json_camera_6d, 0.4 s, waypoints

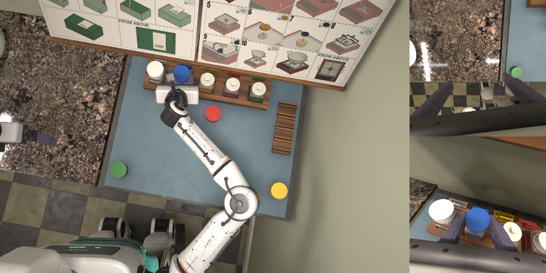R -81 -218 1068, 2 -61 80, 100 3 0, 57. L -506 12 884, -1 15 99, 100 2 0, 128. Base. Camera 1158, 1 -15 -99
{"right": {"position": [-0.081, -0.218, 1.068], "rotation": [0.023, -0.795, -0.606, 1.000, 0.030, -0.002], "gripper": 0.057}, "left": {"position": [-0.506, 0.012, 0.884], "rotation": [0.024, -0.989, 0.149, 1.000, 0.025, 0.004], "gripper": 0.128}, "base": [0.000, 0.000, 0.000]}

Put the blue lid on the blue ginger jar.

{"right": {"position": [-0.080, -0.218, 1.070], "rotation": [0.392, -0.678, -0.622, 0.826, 0.556, -0.086], "gripper": 0.047}, "left": {"position": [-0.506, 0.012, 0.884], "rotation": [0.024, -0.989, 0.149, 1.000, 0.025, 0.003], "gripper": 0.128}, "base": [0.000, 0.000, 0.000]}
